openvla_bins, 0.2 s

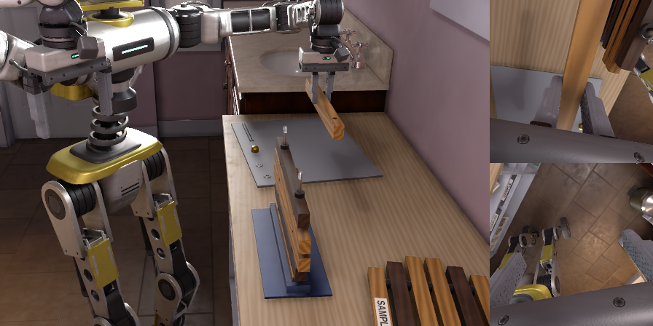R -269 -72 884, -1 89 46, -62 35 -70, 110. L 184 -158 1344, -1 89 46, -100 4 -9, 22. Base. Camera 778, 1 -89 -46

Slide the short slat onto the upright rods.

128 128 128 128 128 128 255 97 132 107 128 130 129 37 128 128 128
